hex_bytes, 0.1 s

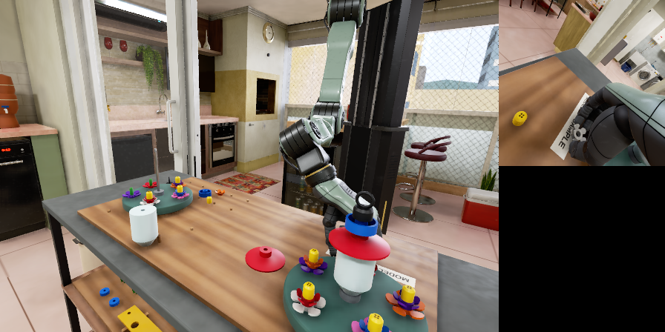R 216 312 461, -3 100 -4, 85 1 -52, 29, tips 20 32 148, 31 80 150, 8 80 150, -13 48 77. Base. Camera 345, 1 26 96, 100 -3 0

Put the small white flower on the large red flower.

80D7FC7E9800800800E048008008007FC7EB80880B7F37FD8008017DF800800800
